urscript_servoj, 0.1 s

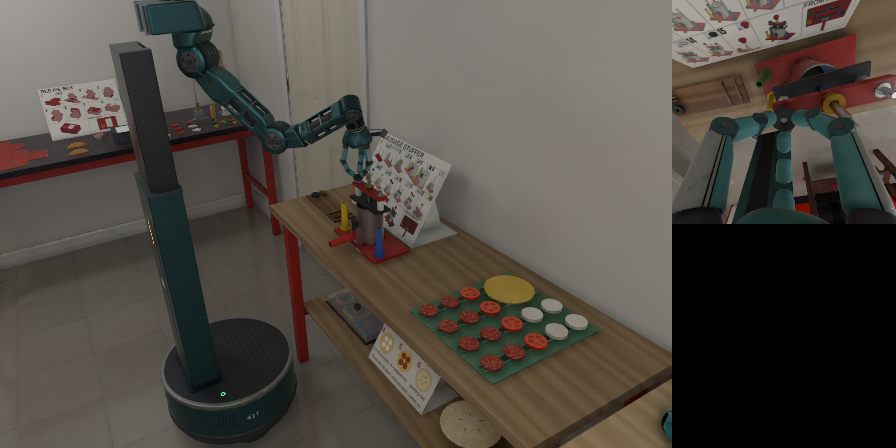R joints 44 38 82 44 -112 111, 478 -286 239, 0 0 -100, -71 -71 0, 23, tips 0 -20 152, 17 10 152, -17 10 153. Torso joints 782. Base. Camera -345 -1714 906, 40 79 -46, 88 -48 -5
servoj([0.7668, 0.6681, 1.4282, 0.7642, -1.9566, 1.9378])
rq_move(216)
set_thumb([0.000, -0.020, 0.152])
set_index([0.017, 0.010, 0.152])
set_middle([-0.017, 0.010, 0.153])
set_torso([0.782])
set_base([0.000, 0.000, 0.0000])

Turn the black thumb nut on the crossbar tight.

servoj([0.7699, 0.6728, 1.4190, 0.7767, -1.9711, 1.9114])
rq_move(217)
set_thumb([0.000, -0.019, 0.152])
set_middle([-0.016, 0.010, 0.153])
set_base([0.000, 0.000, -0.0002])
